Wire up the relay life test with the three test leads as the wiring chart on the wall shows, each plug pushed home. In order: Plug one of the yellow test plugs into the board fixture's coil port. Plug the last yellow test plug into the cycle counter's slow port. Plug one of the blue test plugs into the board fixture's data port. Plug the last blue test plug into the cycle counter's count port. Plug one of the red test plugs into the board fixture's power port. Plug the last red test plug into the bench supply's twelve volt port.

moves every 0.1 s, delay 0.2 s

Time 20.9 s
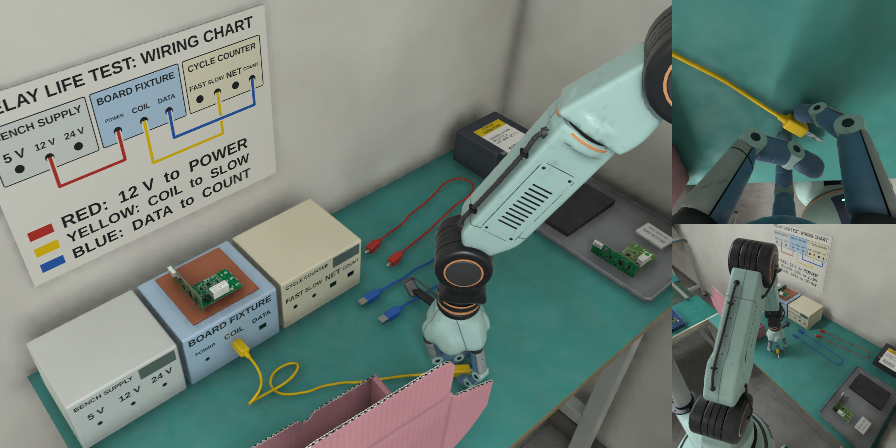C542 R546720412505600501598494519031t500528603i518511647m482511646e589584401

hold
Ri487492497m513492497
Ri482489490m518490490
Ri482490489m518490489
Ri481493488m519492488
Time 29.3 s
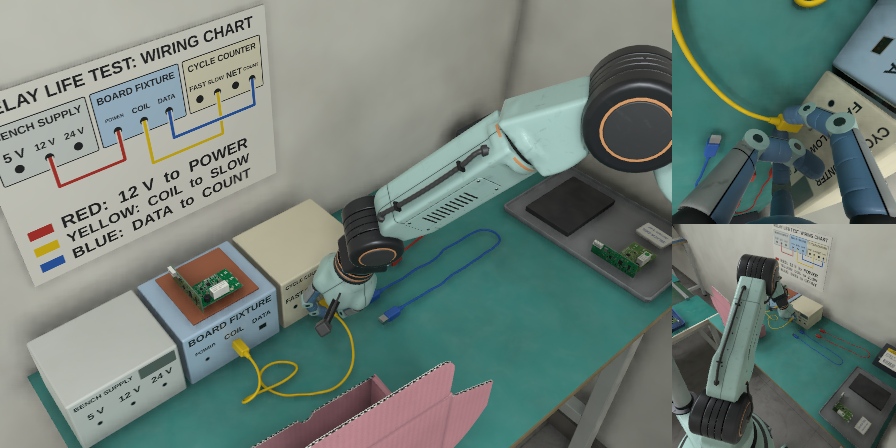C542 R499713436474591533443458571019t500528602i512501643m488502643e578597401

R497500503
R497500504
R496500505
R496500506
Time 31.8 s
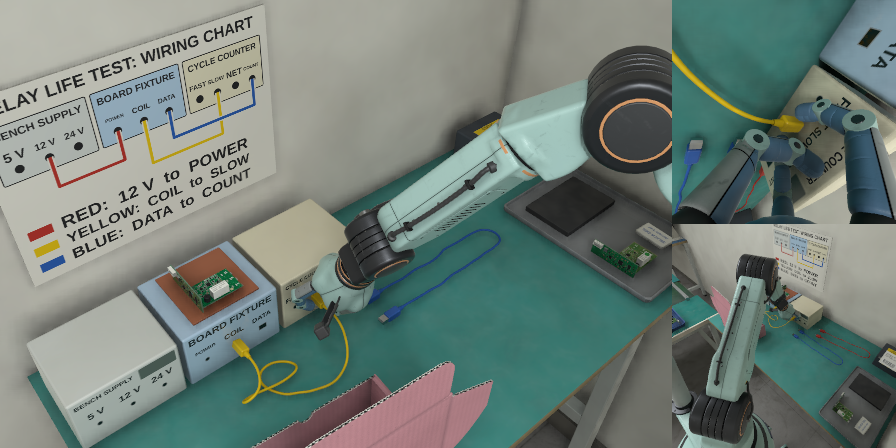C542 R497713438470588537445453568037t500528603i523510643m477511643e577598402

Ri496500502m504499502
Ri498500501
Rt500500501m501500501
hold
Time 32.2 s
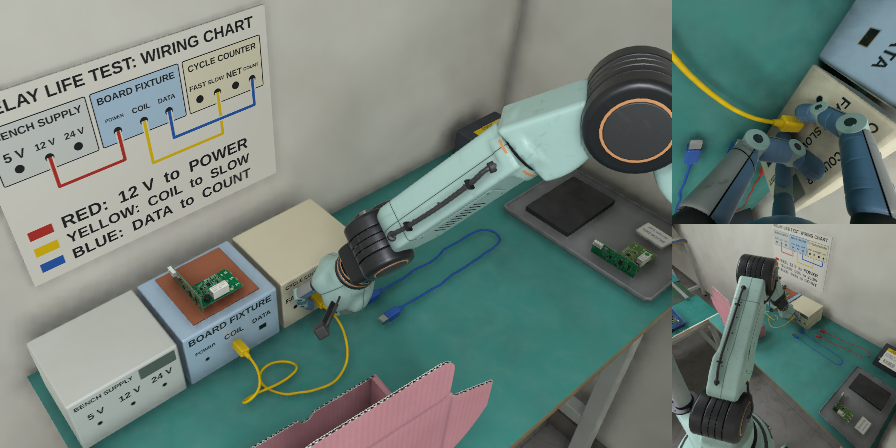C542 R497713439470588537445453568031t500528601i519511646m482510647e577598402

hold
R503487498501499500500t500500501
R506474497501496499500
R509471497502487494500
R510476500504479489500
R513482502503475486500
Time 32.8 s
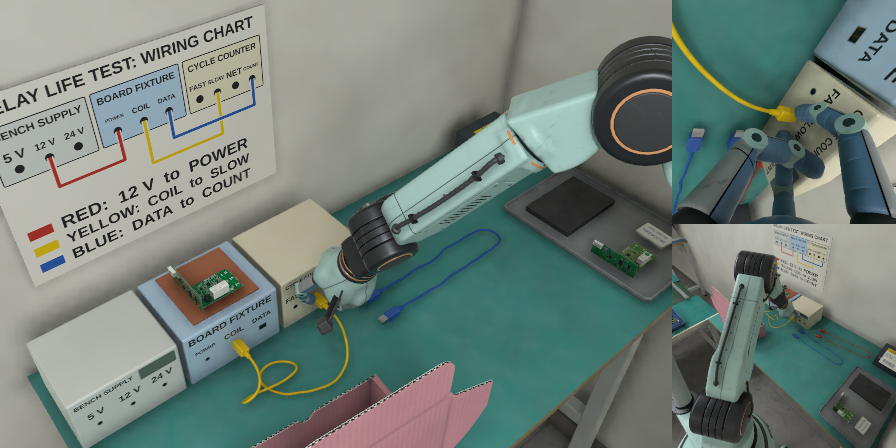C542 R498706438469588536440452565031t500528602i519511646m482510647e582591401

R516487504501475485500
R519492506500473485500
R519497508499473487500
R519499508497473488500
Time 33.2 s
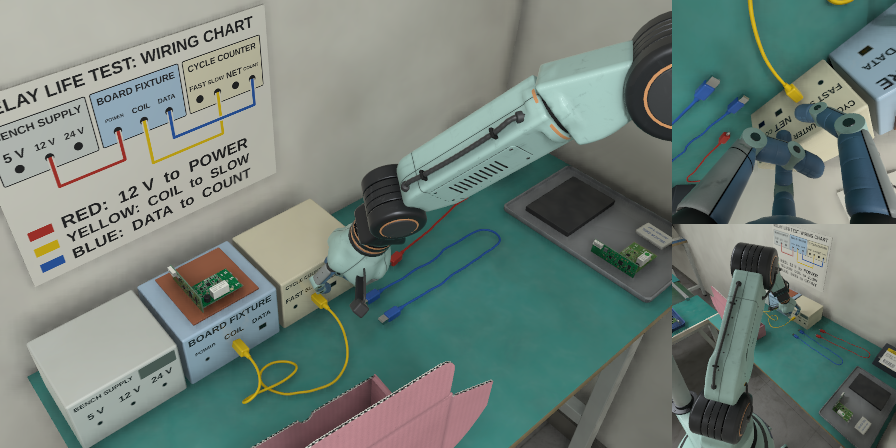C542 R505699438475592529413466536031t500528602i519511646m482510647e587587402

R520500509496473489500
R520501509495472492500
R520501509493471494500
R520501509493471496500
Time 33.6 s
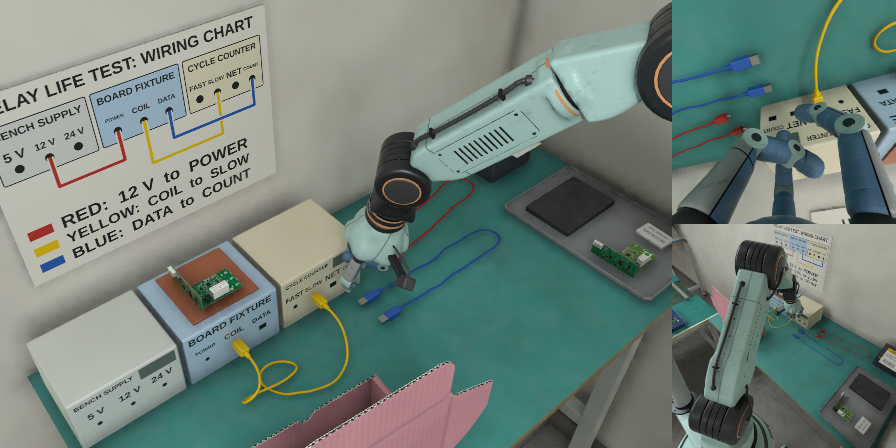C542 R514699441481597516402481499031t500528602i519511646m482510647e591585407

R519501509493472499500
R520503509492472501500
R519506508492473503500
R513512505494478503500
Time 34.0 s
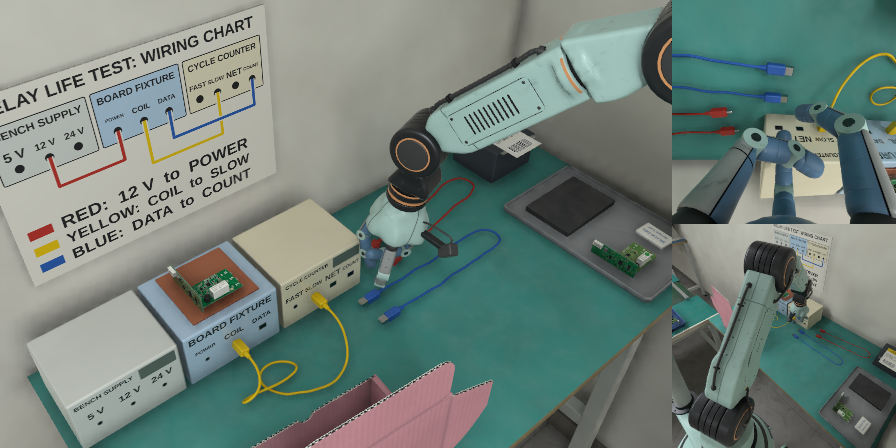C542 R522699445482598497410482460031t500528603i519511646m482510647e595585413

R506515502495485503500
R502511501497492501500
hold
hold
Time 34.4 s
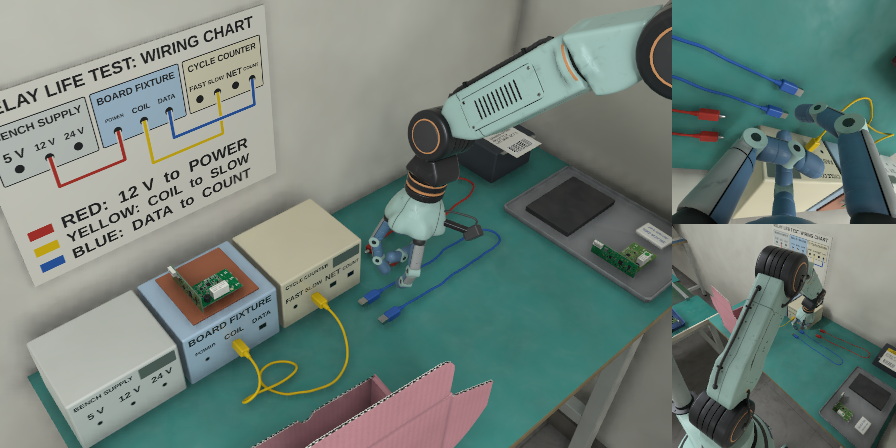C542 R527704446480597483426474438031t500528602i519511646m482510647e595589418

hold
R505516497
R509531494500501500500
R505532494
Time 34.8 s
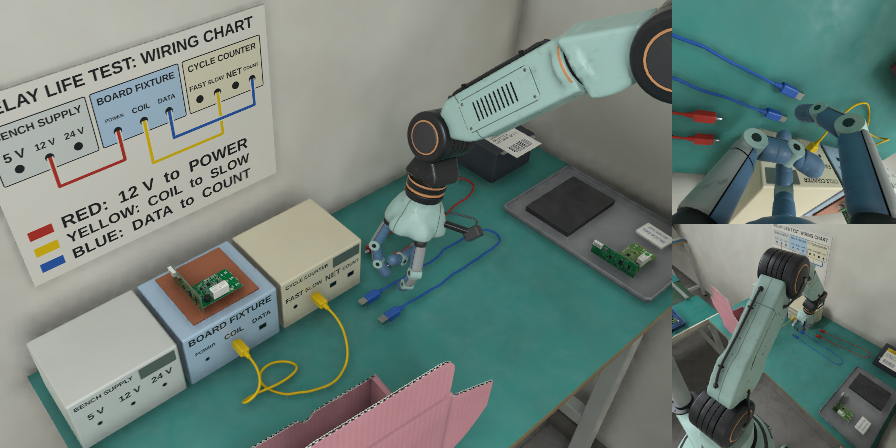C542 R527705446480597483427474437031t500528602i519511646m482510647e594589419

R499526496
R497519497
R498513498
R499507498
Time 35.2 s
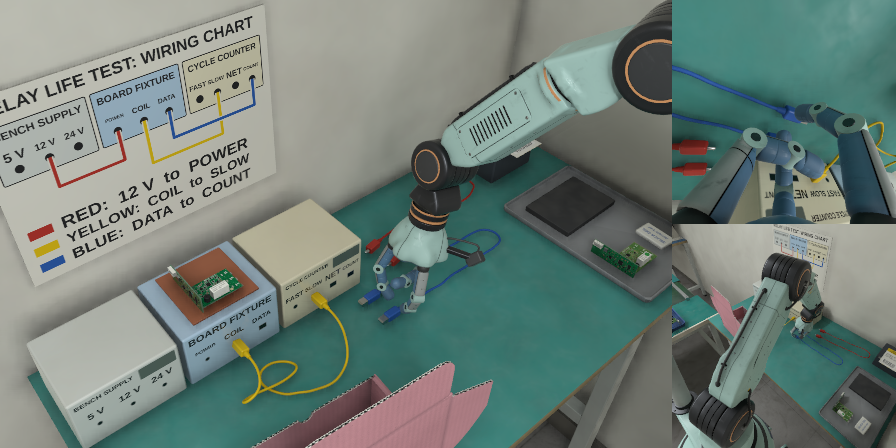C542 R529718444480597483426474438031t500528602i519511646m482510647e591595421

R499504499
hold
hold
Rm499501500
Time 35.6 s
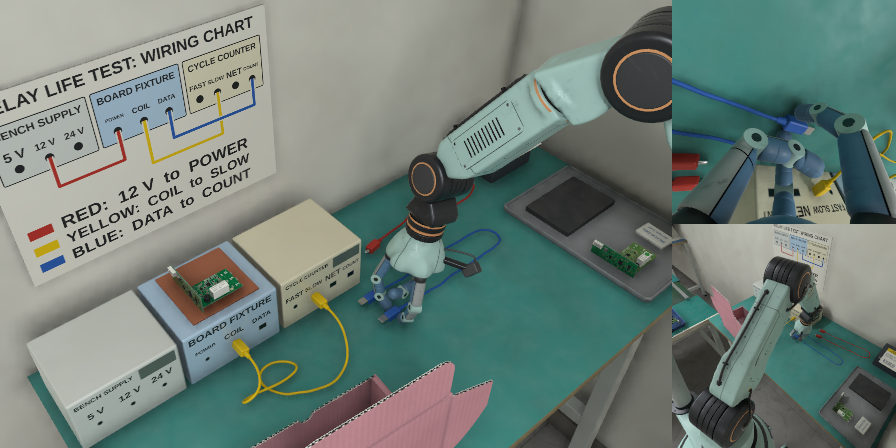C542 R528721443480597483426474438031t500528602i519511646m482510647e590596421

hold
Ri492495500m508496500
Ri482490490m518490490
Ri482490490m501499500
Ri482491488m508496499
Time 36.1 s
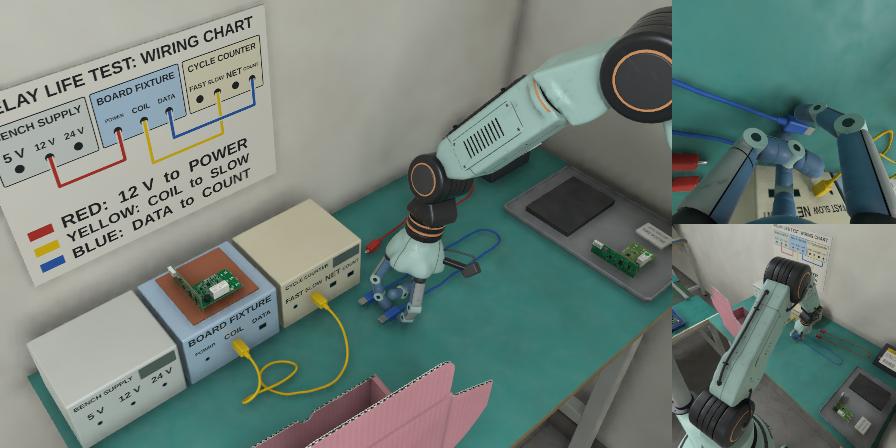C542 R528721443480597483426474438026t500528603i515509647m485509647e590596421

Ri480495488m519492489
Ri480497487m520492488
Ri478500487
Rt500500499m519496489
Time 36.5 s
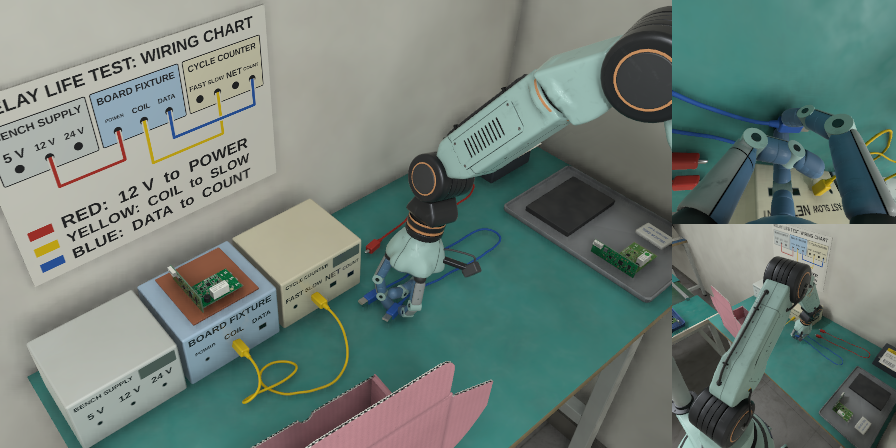C542 R528721443480597483426474438020t500528603i510500642m484504646e590596421

Rt500500498
Rm520497490
hold
hold
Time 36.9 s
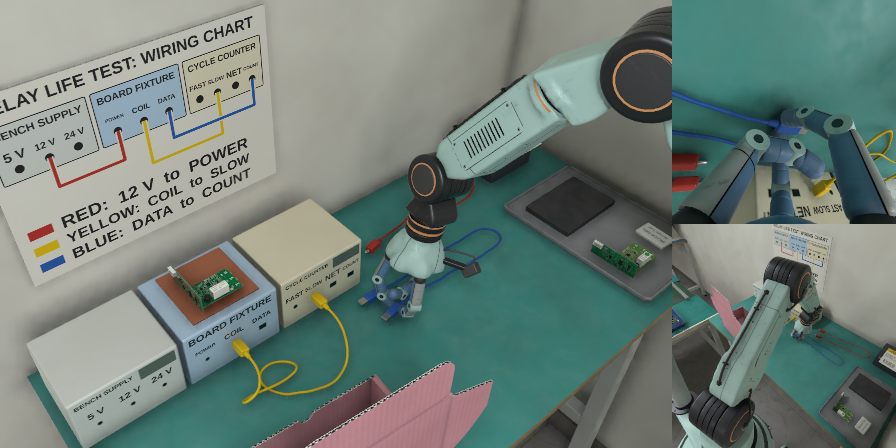C542 R528721443480597483426474438020t500528601i509500641m484503645e590596421

R499488499501501501500
R497477498501503502500
R488472491500511499500
R478473485499521495500
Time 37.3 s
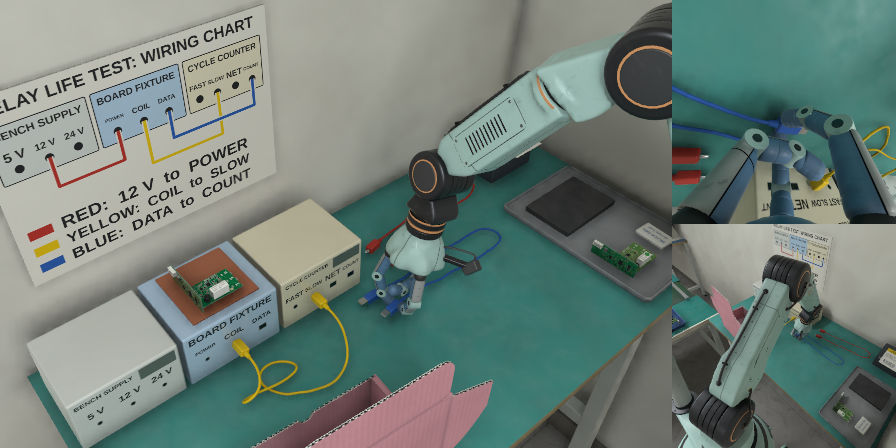C542 R527716443478596485425474439020t500528600i509500641m483503645e592593419

R470481481499526493500
R468490479499528492500
R467496478500530493500
R467497478501530494500
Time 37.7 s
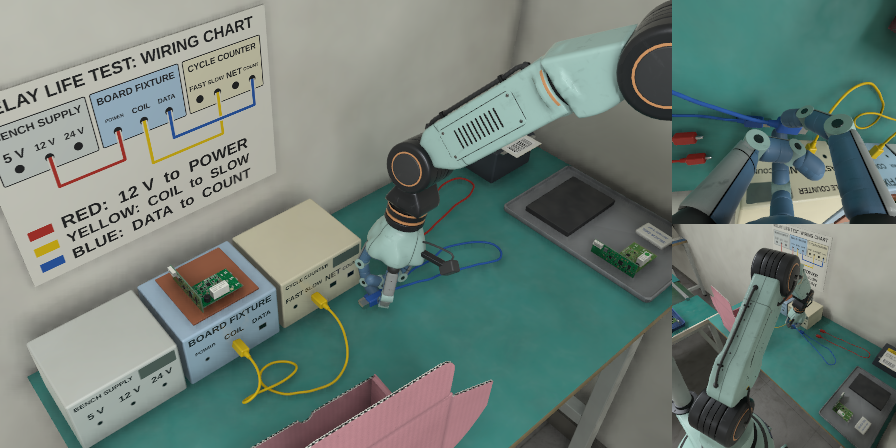C542 R516708435483598490406481470020t500528601i509501641m483503645e588591412

R467498477503531496500
R467499477504531497500
R467499477505532499500
R467500478506532501500
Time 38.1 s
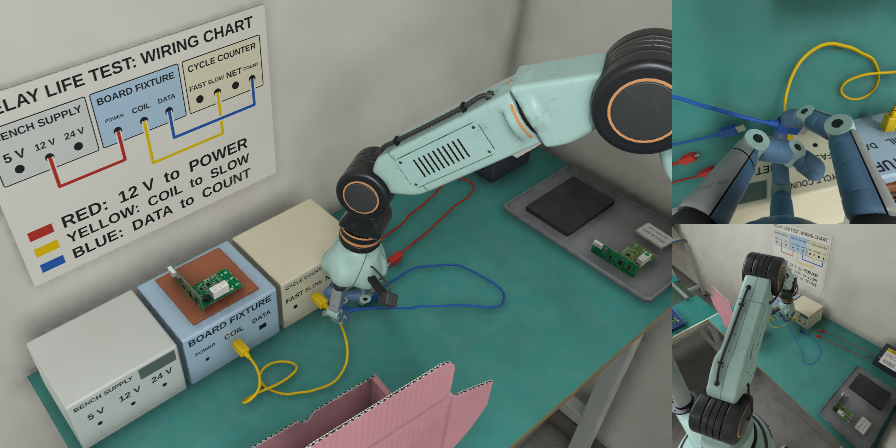C542 R502707426489599500402489514020t500528600i509501641m483503645e579597404

R467500478506532503500
R468501479506532505500
R469504481507531507500
R469507484507530508500
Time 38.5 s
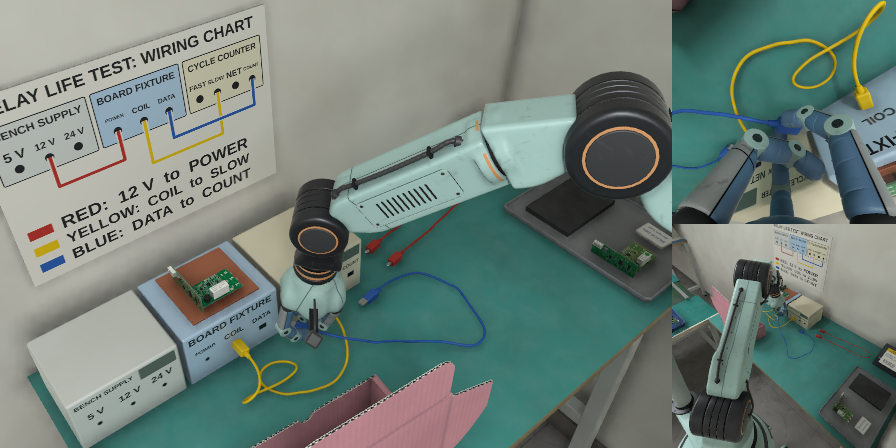C542 R488707417490598514419484557020t500528601i509501641m483503645e571605396

R475511491505523507500
R482514497503516505500
R491510500502508503500
R497504501
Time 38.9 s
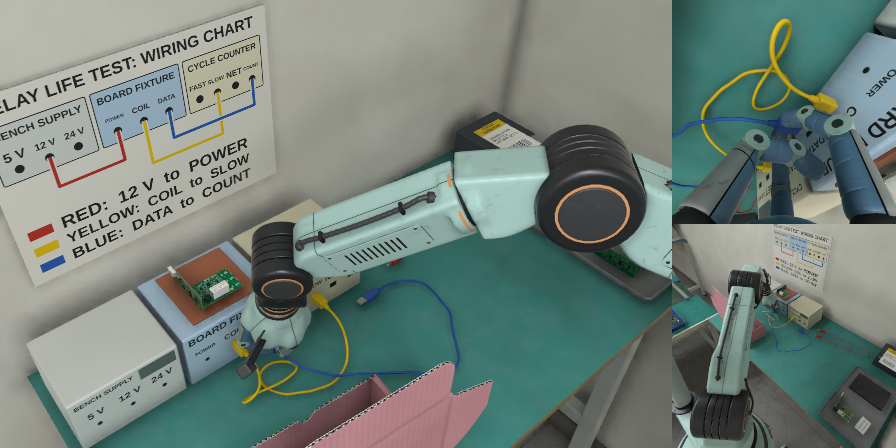C542 R477711413488596525445472579020t500528600i509501641m483503645e564617390

R500500500500500501500
hold
hold
R501499504
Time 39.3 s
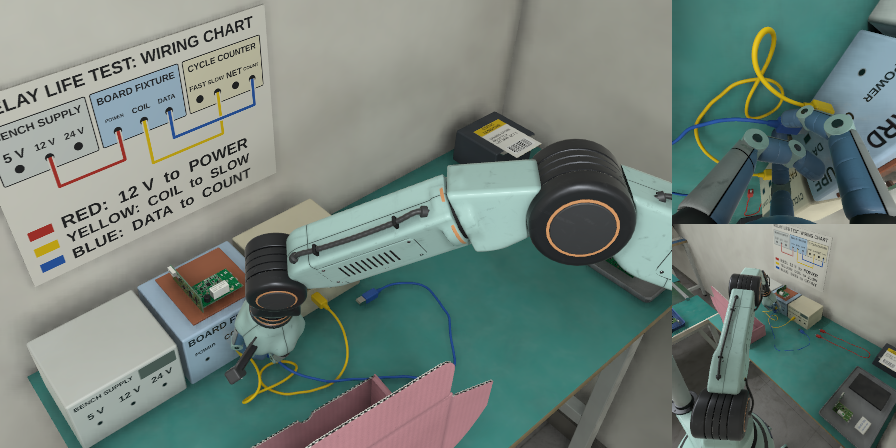C542 R476712413488596526447471580020t500528600i509501641m483503645e564618389

R503498508501499500500
R504498509501498500500
R504499509501498499500
R502501509
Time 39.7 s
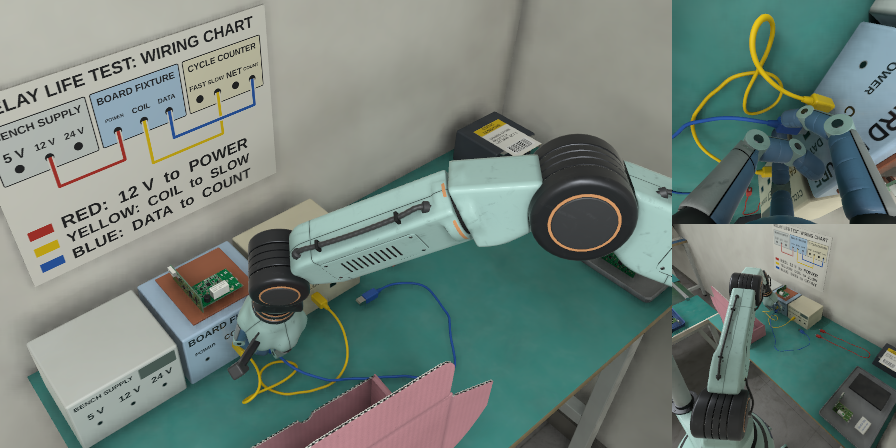C542 R477712416487595527446470579020t500528601i509501641m483503645e564616391

R500504508
R500505506
R500504505
R500502504
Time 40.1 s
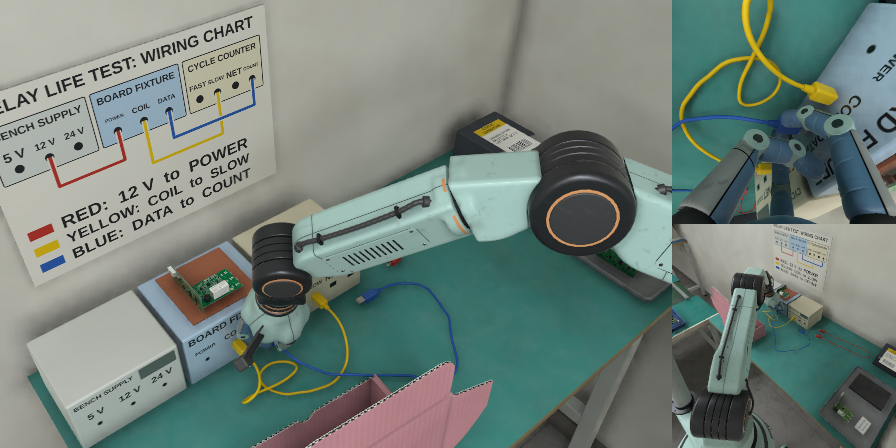C542 R478713419488595527445471578020t500528600i509501641m483503645e564617392

R500501503
R499501503
R498500503
R497500503
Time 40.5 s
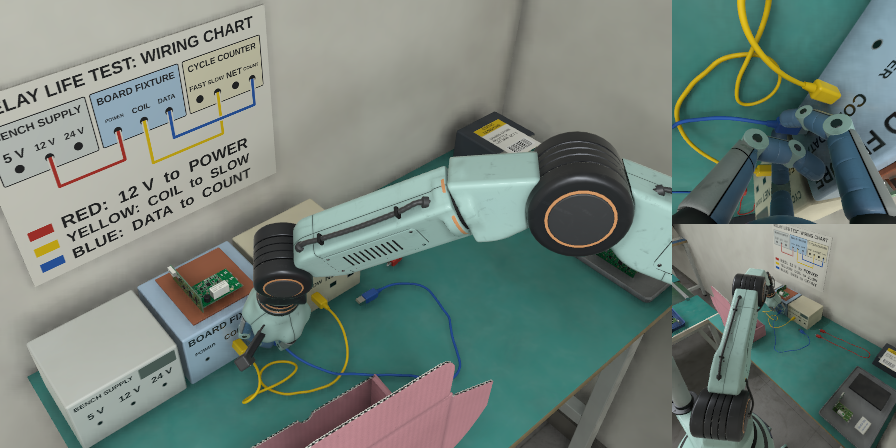C542 R478713420488595527445471578020t500528601i508499641m483503645e564618393

R496499503
hold
hold
hold
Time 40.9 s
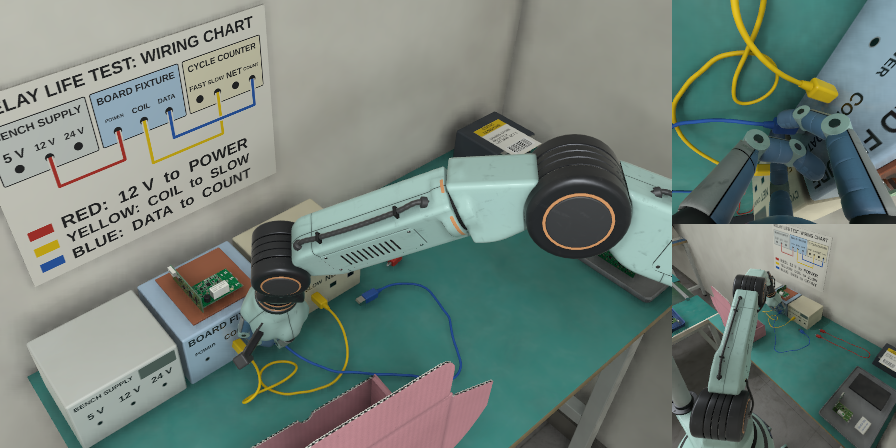C542 R477713420488595527445471578020t500528600i507497640m482501645e564619393

R501501499
R503500495
R502498493
R501495492
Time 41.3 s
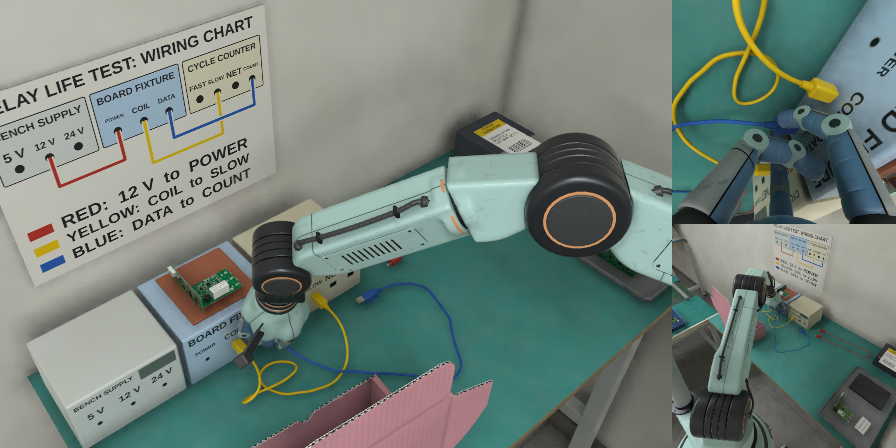C542 R478713420488595527445470578020t500528600i507499641m482503645e564617392

hold
R500499498
hold
hold
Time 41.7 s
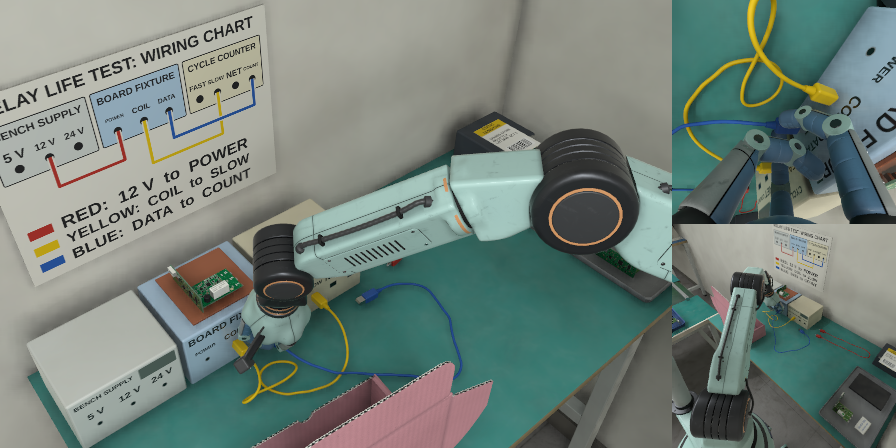C542 R478712418488595527445470578020t500528601i507499641m482503645e565616391

R498499498501504501500
R497499498501507501500
R498502501501506501500
R499504506
R500503507
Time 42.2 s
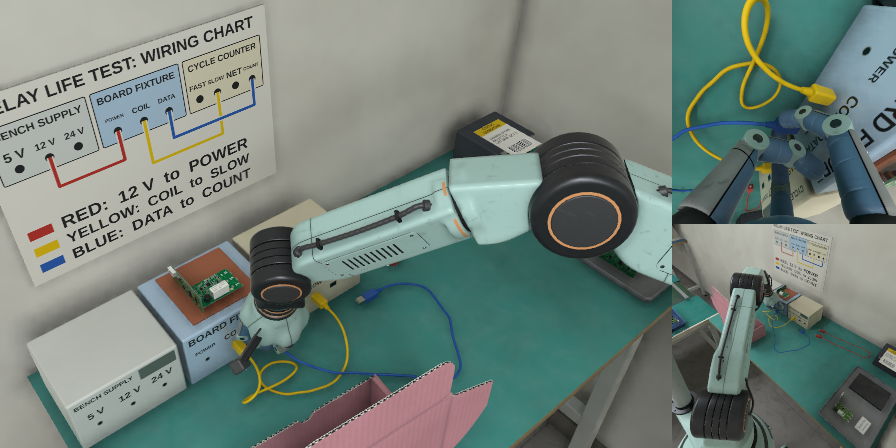C542 R477712417489595529451469581020t500528600i508499641m482503645e564618391

R501503505
R501503503
R500502503
R499501503
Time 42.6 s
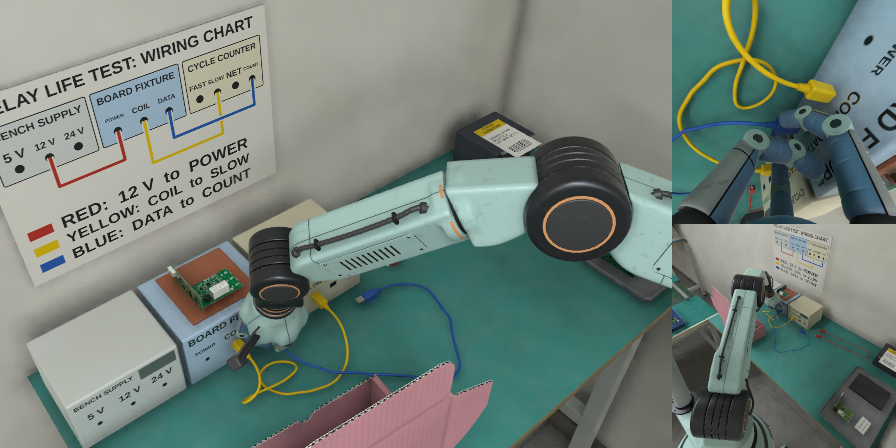C542 R478713420489595530452469582020t500528601i508499641m482503645e564619392

R498500502
R498499502
R497499502
hold
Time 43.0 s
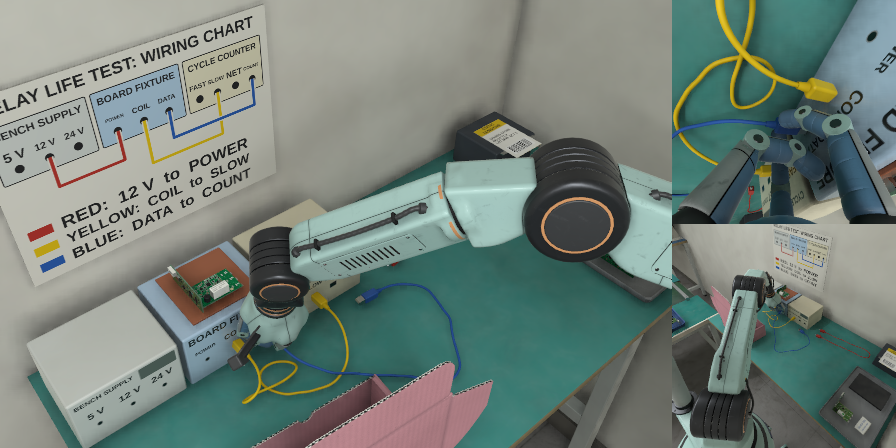C542 R477714420489595530452469582020t500528600i507499640m482503645e564619392

hold
hold
hold
R499500501506500503500
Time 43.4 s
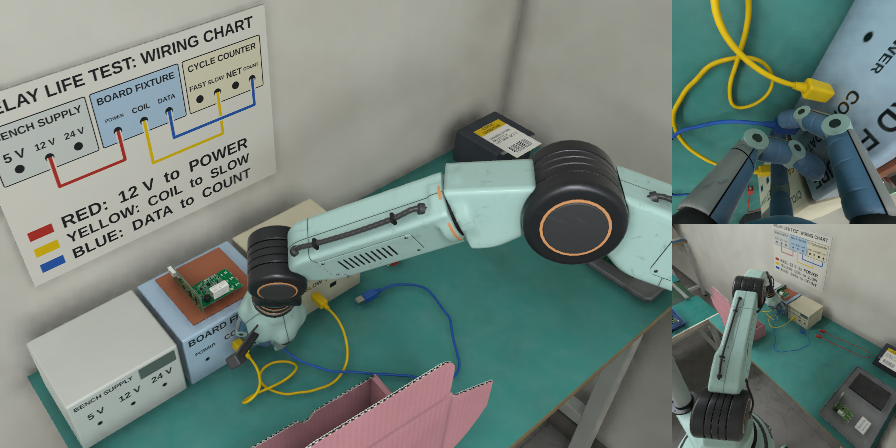C542 R477713420489595530452469582020t500528601i507498640m482502645e563620392

R500500500512499506500
R500500499514499508500
R500500499513499508500
R499500500508499505500
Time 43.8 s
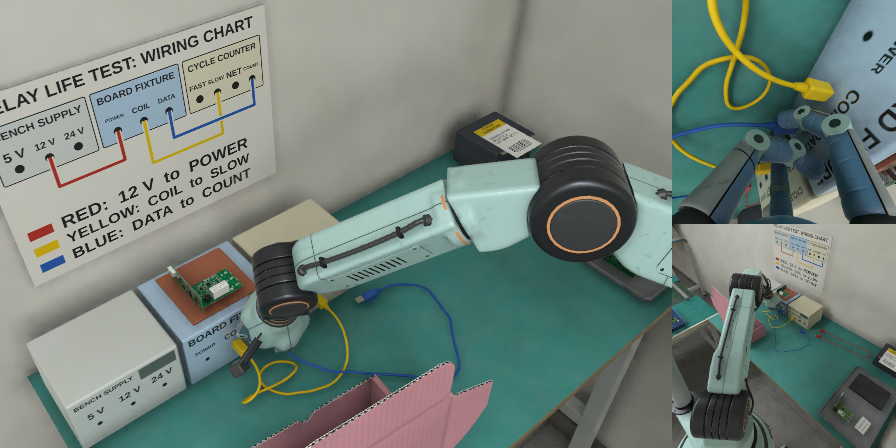C542 R477713421482589542454455576020t500528600i507498640m482502645e564616389

R498500501
R497500503
R496499504
R495499506
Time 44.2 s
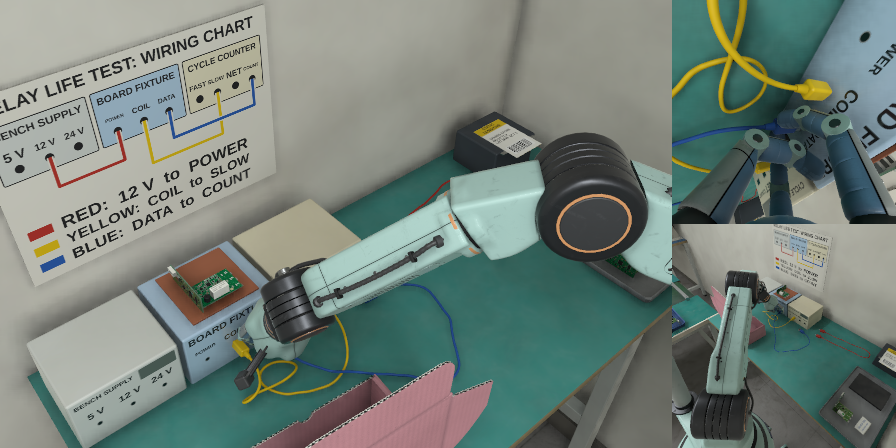C542 R476714421478585548455448573020t500528600i507497639m481501645e564615388

R495500507
R495500507
R495501507
R495501507
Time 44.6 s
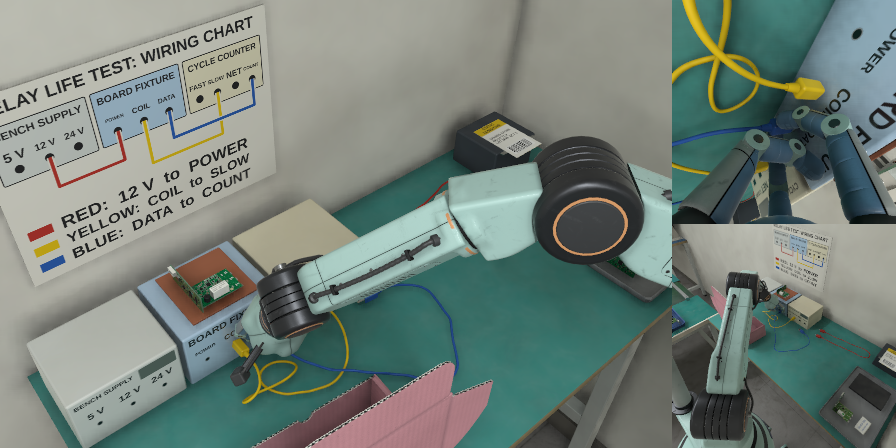C542 R475713422478585548455448573020t500528601i506497639m481499645e564616388

R494501508
R494502509
R495501508
Rt500499499
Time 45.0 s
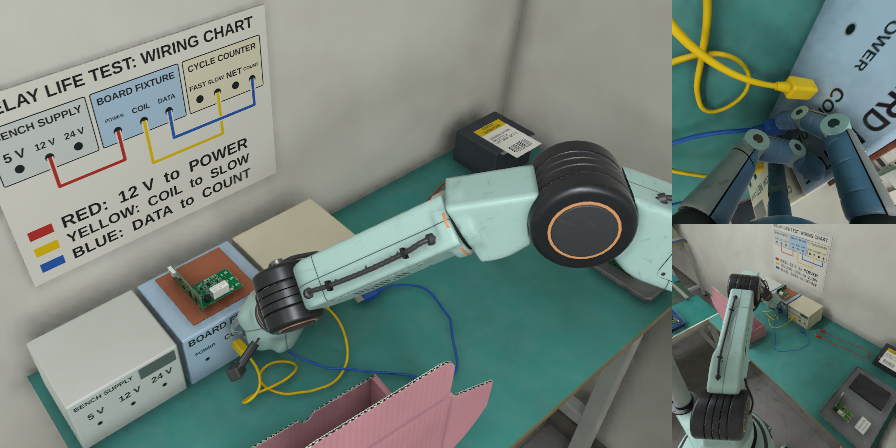C542 R474713424478585548456447573021t500528600i506495638m480498645e563618389

R497501506t500498497
R502501499t500498496
R508502491t500500499
R508502492t500502503i481504490
